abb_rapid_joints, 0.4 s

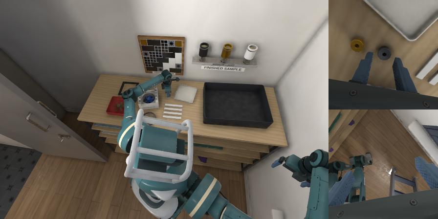R joints -2 116 18 99 119 -100 16, 362 -441 283, 0 0 -100, 0 -100 0, 110. L joints 66 56 -62 77 -105 95 155, 517 402 31, 0 1 -100, -68 -74 0, 37. Torso joints 373. Base. Camera -67 -175 1055, 37 41 -84, 66 -75 -7
T_ROB_R: MoveAbsJ [-2.1,116.1,17.9,98.6,118.6,-99.9,15.9], vmax, fine, tool0;
T_ROB_R: g_MoveTo 110.0;
T_ROB_L: MoveAbsJ [66.4,55.6,-62.4,77.4,-104.7,94.8,155.4], vmax, fine, tool0;
T_ROB_L: g_MoveTo 37.0;
Set_torso [373.4];
Set_base [0.0,0.0,0.0];

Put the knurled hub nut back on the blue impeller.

T_ROB_L: MoveAbsJ [65.4,54.2,-62.9,76.2,-105.6,93.1,155.6], vmax, fine, tool0;
Set_base [-0.1,0.2,0.0];
